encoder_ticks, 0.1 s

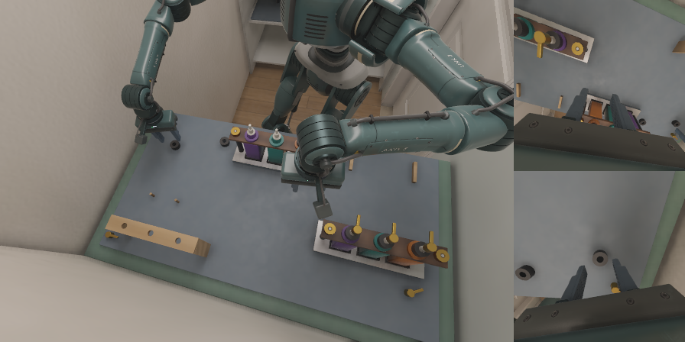R joints 91 11 -109 50 -77 77 -15, 603 -110 68, 0 0 -100, 79 -61 0, 47. L joints 116 66 -103 99 102 -99 -105, 439 359 244, 0 0 -100, 66 -75 0, 41. Torso joints 427. Base. Camera 608 463 783, -19 -36 -91, -77 64 -9
3083,2175,812,2614,1173,2922,1872,47,3371,2798,872,3179,3211,921,848,41,427,0,0,2048

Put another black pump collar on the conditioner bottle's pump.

3068,2169,810,2599,1168,2911,1866,47,3370,2798,872,3179,3210,922,849,41,427,0,0,2048
